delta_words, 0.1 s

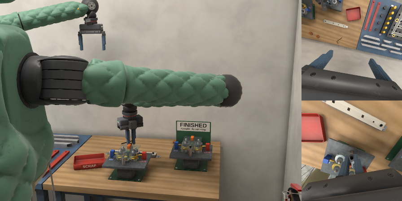R -108 588 1476, 0 100 1, 91 0 41, 15. L -304 179 1759, 0 100 0, -98 0 19, 110. Base. Camera 718, -1 26 97, 100 3 0

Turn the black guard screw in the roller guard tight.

R right 1 tipaway 0 close 15 L right 0 tipaway 0 B500500500
